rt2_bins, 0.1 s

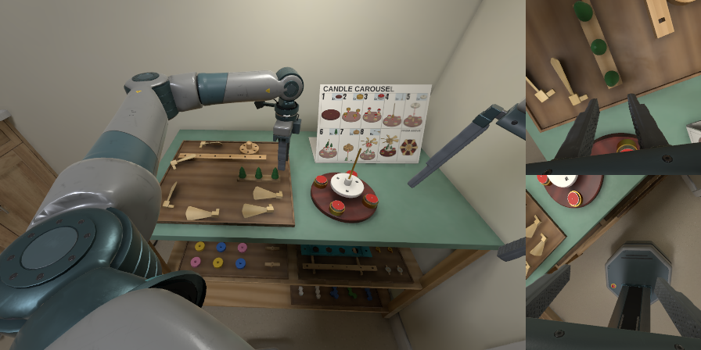R 453 -45 310, -10 25 -96, -20 -95 -22, 128. L 595 364 99, -2 -3 -100, 91 41 -3, 44. Base. Head 40 43. Camera 119 55 566, 56 47 -68, 64 -77 0

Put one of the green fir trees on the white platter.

0 128 128 128 128 128 128 0 126 132 126 130 128 133 168 128 128 128 128 128
